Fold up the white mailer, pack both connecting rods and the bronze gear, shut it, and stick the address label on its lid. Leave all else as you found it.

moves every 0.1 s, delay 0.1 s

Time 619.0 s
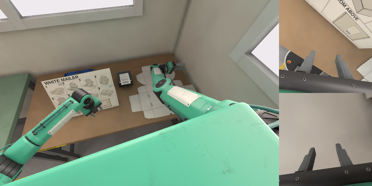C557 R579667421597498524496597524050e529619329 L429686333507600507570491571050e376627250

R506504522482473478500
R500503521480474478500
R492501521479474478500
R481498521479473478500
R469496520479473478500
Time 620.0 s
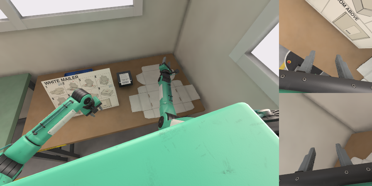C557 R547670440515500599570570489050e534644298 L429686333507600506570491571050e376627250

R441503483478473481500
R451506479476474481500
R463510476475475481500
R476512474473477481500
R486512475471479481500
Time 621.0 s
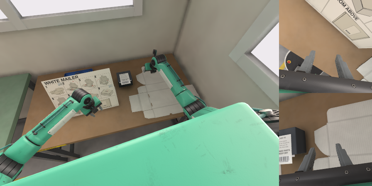C557 R508679418473589537593514532050e566638311 L429686333507600506570491571050e375627250

R454503463479469485500
R468512460481472486500
R488517464485479487500
R499514475490487491500
R501505489
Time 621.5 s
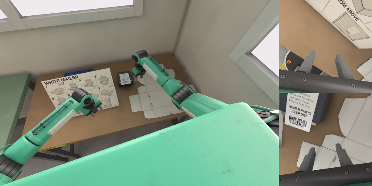C557 R493685399492600496571509570050e551628324 L429686333507600507570491571050e376627250

hold
hold
R500499499500500500500
hold
hold
L501498498
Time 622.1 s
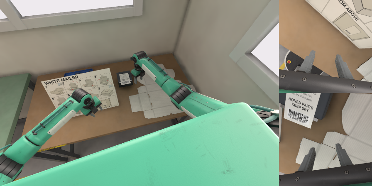C557 R492686398493600493570509571050e550628325 L429686333507600506570491571050e375627250

hold
hold
hold
B501500495
B505500483
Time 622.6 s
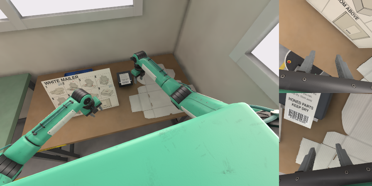C557 R492686398493600493570509571050e550628325 L429686333507600507570491571050e375627250

B511500467
R502500501 B516499453
B519499442
B520498435
B521498433
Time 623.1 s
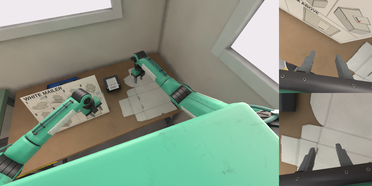C557 R493686398493600493570509571050e548627325 L429686333507600506570491571050e375627246

B520499436
B518499443
B514499454
B510499468
B505500484
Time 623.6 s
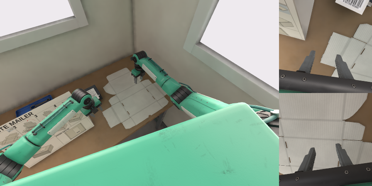C557 R493686398493600493570510571050e549628324 L429686332507600506570491571050e375627247

B506503489
L499499498 B515509479
B527515463
B536520453
B539521450
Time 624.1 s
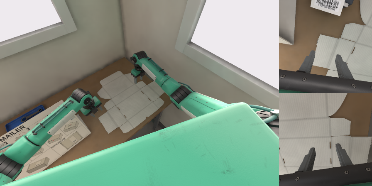C556 R492685400493600494570509571050e548628327 L428685334507600507570490571050e374627253

B534518455
B524513467
B510506485
hold
hold
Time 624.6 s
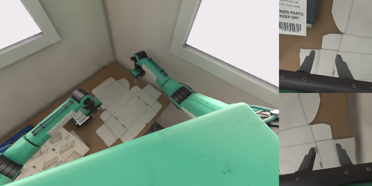C557 R493686397493600493570510571050e552628323 L430686331507600506570491571050e376627248

hold
hold
hold
hold
hold
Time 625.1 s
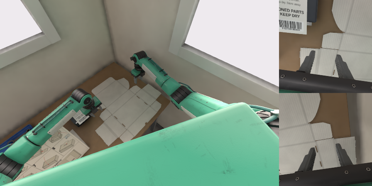C557 R493686398493600493570510571050e550627324 L429686333507600506570491571050e376627250

hold
hold
R499508501 L501509502
R497518503500499500500 L502519504500499500500
R496524504500498500500 L502525504
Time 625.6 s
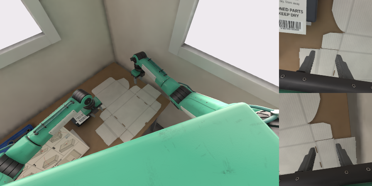C557 R492688399493600493570510571050e549627325 L429688334507600506570491571050e376627250

R496525505500498500500 L502527505501499500500
R497522503 L503524504501498500500
R497516502 L502518502
R499508501501499500500 L502509501
hold
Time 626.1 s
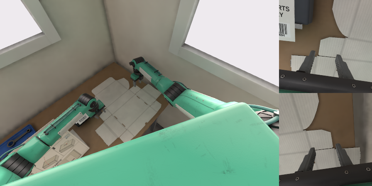C557 R490700401494600493568510573050e542624327 L430701336507600507568490573050e382631251

hold
hold
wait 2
R501498498
hold
hold
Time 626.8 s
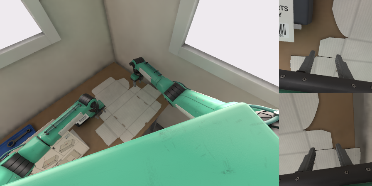C557 R490700401494600493567509573050e542624327 L430701336507600507568490573050e382632251

hold
R500507499 L500509500
R500516499 L500519500
R500522499 L501524499
R500523499 L501524500
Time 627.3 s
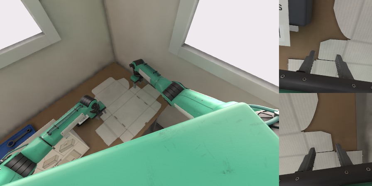C557 R490704401494600493567509573050e539624327 L430706336507600507568490573050e383633251

R500518498500500501500 L500519499
R501511498 L500512498e504501504
R501504498 L501506499
L501506499500500500500
hold
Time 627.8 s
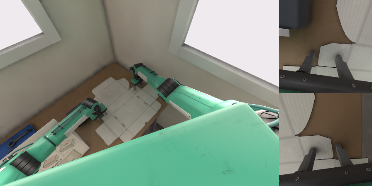C557 R489713402493600494567510573050e532619330 L430713337506600507568491573050e386634253

hold
R498500495 L504503502
R496500493 L506501504
R495499492499500500500 L508500506
R495499492 L508499507
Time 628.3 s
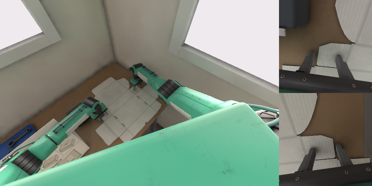C557 R489713401494600494568509573050e533621329 L431713338505600505568493573051e387634254

R497494494 L506495505
R498488495 L505489503
R495482494 L506481504
R493478491 L508476506
R490476487 L511474510
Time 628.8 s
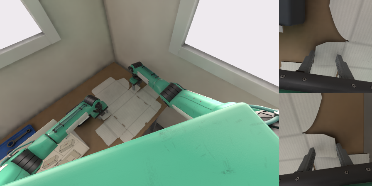C557 R487707399494600494568508573051e537624326 L432708339505600506568492573051e387633254

R490479487 L512478511
R501493499498500502500 L501491500503500498500
R513508513496500503500 L489506487504500497500
R513518513496500504500 L487519486504500496500e489502480
R506524505496500505500 L494525492504500496500e497504487
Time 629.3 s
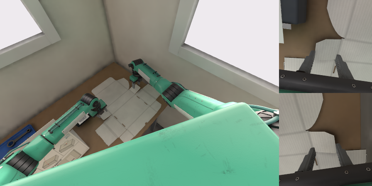C557 R488704400492599490567513573050e539625326 L431704338508599509568488572050e384633253

R499518495496500504500 L502518500504500496500e504505495
R493501489497500503500 L509503507504500496500e506503502
R490487485497500503500 L513487512504500497500
R489477484497500503500 L515477513504500497500
R482477478496500504500 L521473520505500496500
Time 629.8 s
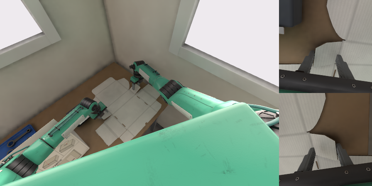C557 R486706397485598484566522572051e536621328 L434707340514598516567479571051e385634250

R479480476495500505472 L523479524505500496471
R487487484498500502500 L514487515501500498500
R502498500503500496500 L499497497496500503500
R508502507505500495500 L492502490495500505500
hold
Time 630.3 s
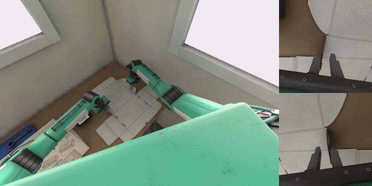C557 R481700392485597483566523571022e539627323 L439701346515598516567478571021e387633255

R502499499
R501499499500500500478 L500499499500500500478
R501499499
hold
hold
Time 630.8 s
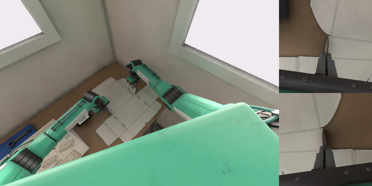C557 R482700392486598485566521572002e539627323 L438701345514598515567479571002e387633255

R500498498
hold
hold
R500499498500500500504 L500500499500500500504
R498499495 L497500496
R494499492 L493500493
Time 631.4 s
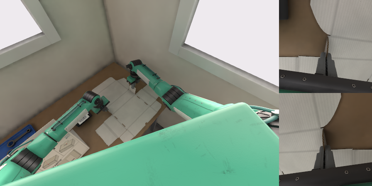C557 R481700392486598485567520572002e539628323 L438701345514598515567479571001e387633255

R491499488500501501500 L489500491500501500500
R489499486500502500500 L487500489500502500500
R490499487 L488500490
R493499490 L492499492500501500500
R497499494499500501500 L496499496
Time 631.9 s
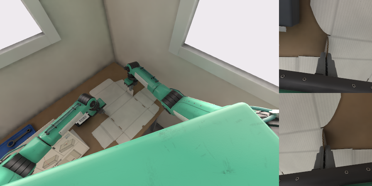C557 R477700387486598486568520570002e539631320 L433701341515598515568479570002e383632250

hold
R501499499
R501499499500500500500
hold
R500499499500500500528 L501500499500500500528
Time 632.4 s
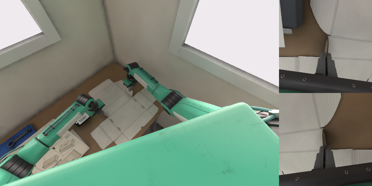C557 R476700386485598485568521570002e539631319 L432701340515598514569480570002e382632249

hold
hold
hold
R499498496499500501520 L503498501501500499520e499498504
R487495484495500505500 L515495513505500495500
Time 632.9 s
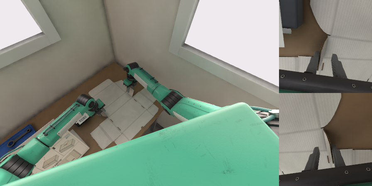C557 R476700386485598485568521570040e538631319 L432701340515598515569479570040e382632250

R476493473492500509500 L526492524509500492500
R476498473493500508500 L527497524508500493500
R481505479495500505500 L521505519505500495500
R485512483496500503500 L516512515504500497500
R490512488497500502500 L511512510503500498500
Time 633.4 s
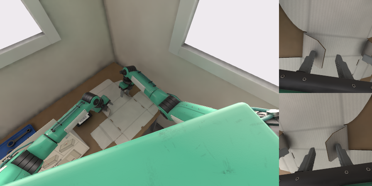C557 R465701374474593474565536567050e535634315 L443701351525593525566464567050e388634254

R503496501501500500500 L498496497500500500500
R517477515504500497500 L485478483497500504500
R528467521506500494500e520495512 L479468471494500506500
R534466519507500493500e525496511 L482467464493500507500
R543475509507500493500 L492475457493500507500e479490487
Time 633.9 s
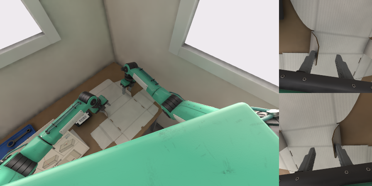C557 R472693379479596479567529569050e539634316 L438694344520596521567471568050e384633251

R549486497506500494500 L504485451493500506500e486495485
R550495486505500495500 L514495449494500505500e494502484
R549502479504500496500 L521502450495500505500
R547508474503500496500 L526507452496500504500
R544510472502500497500 L528510456497500502500
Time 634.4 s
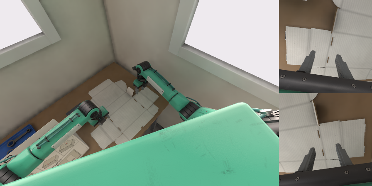C557 R498689375489599490569515571050e561639309 L443689318510599511569485570050e377632242

R542513471501500498500 L530513458498500501500
R540515470501500499500 L531515460498500502500
R538520470501500499500 L530520462e514512488
R533526474501500499500 L526526466499500501500
R522533482 L517533476
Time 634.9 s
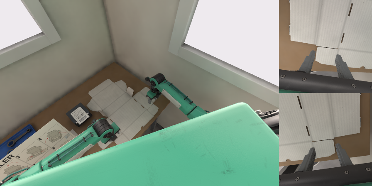C557 R520698359492599493570511571050e583644293 L459699297507599508570490571050e384639233

R511535490500500499500 L508536488
R504528496 L502529496
R500518499 L500518498
R500508499 L500507499500501500500
hold
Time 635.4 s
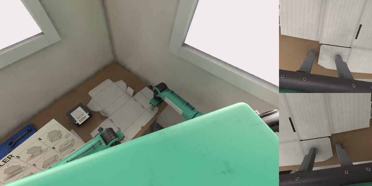C557 R524713355493599493570510571050e586645287 L463713292506600507570491571050e389643228

L500501499500500500500
hold
R500500499
R498500496 L503501502
R495499493500500500500 L506501504
R494499492 L508501506
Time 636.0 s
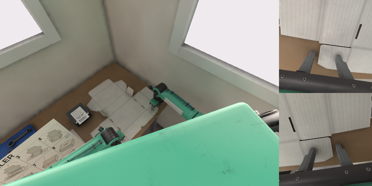C557 R524713355493600493570510571050e586645287 L463713292506600506570492571051e390643229

R495498494 L507500507
R497494497 L505495505
R497489497 L504489504e498498504
R494483494 L505482505e497497506
R492478492 L507477506e500498508
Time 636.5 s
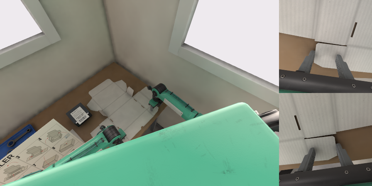C557 R523710353494600494570509571051e586646285 L465712294505600505570493571051e391644231

R488477488 L510475510e503499511
R488481488 L511478510
R500493500498499502500 L500491500503500497500
R512508512496499504500 L488506487504500496500
R512520512496500505500 L486521486504500496500
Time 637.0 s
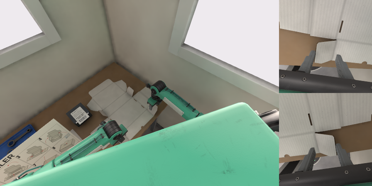C557 R521701351494600493570509571050e587645286 L467702296507600507570491571050e391643234

R505527504496500505500 L494528493505500495500
R497516495496500504500 L503516502505500496500
R490497489497500503500 L510497509504500497500
R487484486497500503500 L513483513503500497500e503500510
R484477483496500504500 L516475516504500496500e503500513
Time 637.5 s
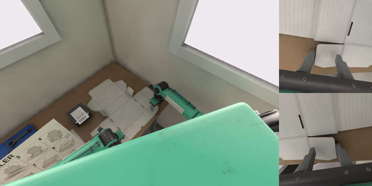C557 R522709353486598486569520570051e586645286 L465710294513598514569481570051e388643226

R478479477495500505500 L523476522505500495500e509503515
R477481476495500505500 L524481523505500495500e512504516
R478488477496500504500 L522488522504500495500
R480494478496500504500 L519494519504500496500
R481501480496500504500 L518500517504500497500
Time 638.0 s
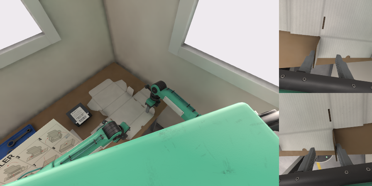C557 R512699342479595479567530568050e584647282 L476700305521596521567470568050e393644234

R483507482497500503500 L517507516504500497500
R485512484497500503500 L515512514504500496500
R489512488497500503500 L510513510503500497500
R502497501500500500500 L497497497500500501500
R515479515504500496500 L485479484496500504500e485494499
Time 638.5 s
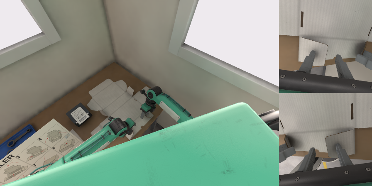C557 R503703333473592473565538566050e580649278 L484704314526593527565462566050e400646237

R523469525506500494500 L475470476494500505500e477491498
R525469531507500493504 L469469473493500506504e475490495
R524476537507500493500 L462477473493500507500e473488492
R523486543507500493504 L456486475493500507508e470485489
R520496546506500494500 L452496478493500507500e470484487
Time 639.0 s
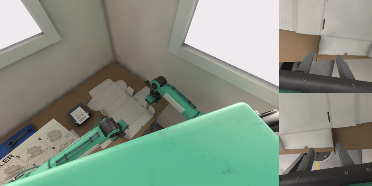C557 R514690348483597483568524569054e585645288 L470691302517597517568476569054e388642234

R516504548506500495504 L451504482494500506504e470483486
R511511548505500495500 L450511487495500505500e472482486
R505516546505500495500 L451517493495500505500e477483488
R499523543504500496500 L455524499496500504500e483487492
R495530537503500497503 L462529503497500503503e489492495
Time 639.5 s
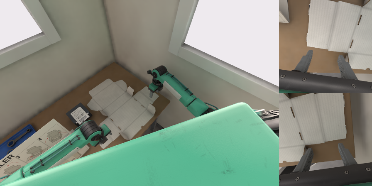C557 R522694375493599493570510571062e581640303 L444694294506600507570491571062e373632226

R496534525503500498500 L474534503e497498497
R498535513 L485535501e504503499
R499528503 L495527499e506505500
R500517499 L500517499
R500508499 L501507499
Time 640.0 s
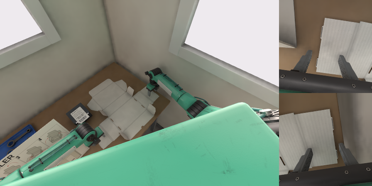C557 R520711387496600495570506571065e570638310 L431712295504600504570495571065e372631224

L501501499
hold
hold
R497499498 L504500504
R494499496 L507500509
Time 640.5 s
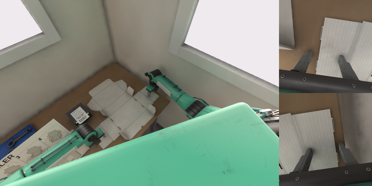C557 R520713387496600496570505571065e569638311 L431714296504600504570495571065e372632224

R493499495 L508500511
R494498495 L507499509
R496494496 L505495505
R497489495 L505489504
R495483493 L506482505
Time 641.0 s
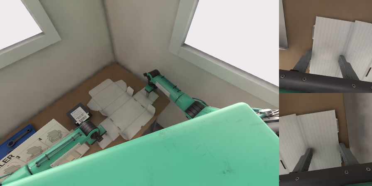C557 R518712386497600497570505571066e568638310 L433713299503600503570496571066e375634227

R493479492 L508477506
R490480490 L510477508
R488482488 L512479511
R487485487 L513482513
R487488486 L514485513
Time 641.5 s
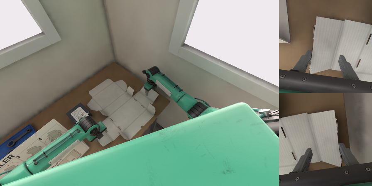C557 R515702383497600498570504571066e571639309 L436703302502600502570497571066e375633231

R487492486 L514489513
R490495490 L511493510e504501510
R505503505497499503500 L496502494503500497500e490495491
R521513520496499504500 L480513478504500496500
R521530520497500504500 L478530477504500497500
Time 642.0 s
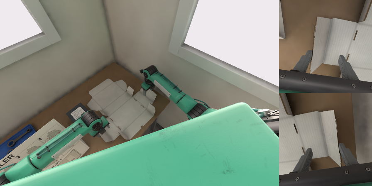C557 R512697381496600496570505571065e571639308 L439698305504600503570495571065e375633234

R513539511498500503490 L487540486503500498490
R502520499498500502500 L499521497502500498500
R494492492499500502475 L508492507502500498481
R490474489498500502500 L512473510503500498500
R485471483496500503481 L517467514504500496481
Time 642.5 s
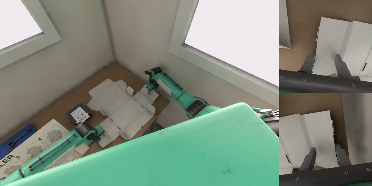C557 R518707386492599492570511571041e570638311 L433708299507599507569490571041e372632224

R487469487497500504500 L514469514504500496500e498496510
R487474486497500504492 L513473513504500497492
R492482491497500503500 L508482507503500498500
R498490496498500501486 L504489502502500498485
R500495498499500501500 L501495500
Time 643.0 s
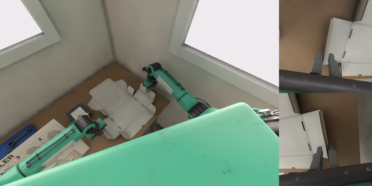C557 R511693379486598486568520570014e571639309 L440694306513598514569481570014e372631228

hold
hold
R497496496500500500500 L503495502500500500500
R494490493501500499504 L506489505499500501504
R489483488503500497500 L512482511497500503500
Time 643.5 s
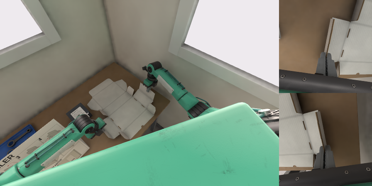C557 R511691379486598486568520570002e571639309 L440692306513598514569481570001e371631228

R484478483505500495500 L518477516495500505500
R479478478506500493500 L523477522494500506500
R475480475507500493500 L525480525493500506500
R473485472507500493500 L527485527493501507500e532501552
R472491470506500494500 L528491527493501506500
